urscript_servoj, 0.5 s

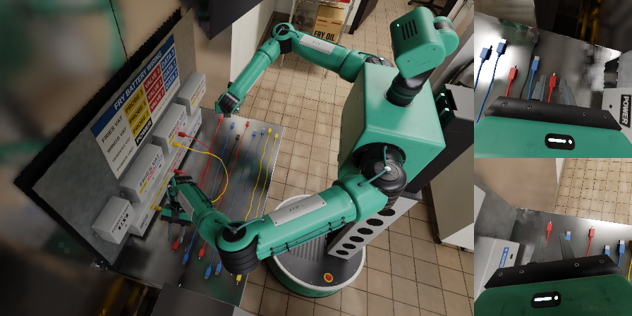R joints 89 27 -113 93 -117 95 -39, 635 -227 124, 22 -57 -79, -94 -35 -1, 28. L joints 82 40 -111 81 63 -92 143, 631 413 59, -5 61 -79, 100 7 -1, 28. Torso joints 641. Base. Camera 365 726 1043, 12 -60 -79, -96 -27 5
servoj([1.5576, 0.4656, -1.9740, 1.6285, -2.0500, 1.6636, -0.6748]) # right
rq_move(191) # right
servoj([1.4251, 0.7055, -1.9417, 1.4221, 1.0933, -1.6027, 2.4873]) # left
rq_move(191) # left
set_torso([0.641])
set_base([0.000, 0.000, 0.0000])

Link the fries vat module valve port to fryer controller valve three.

servoj([1.4381, 0.3997, -1.9568, 1.2937, -1.9925, 1.6407, -0.6139]) # right
servoj([1.4254, 0.7065, -1.9418, 1.4238, 1.0931, -1.6033, 2.4883]) # left
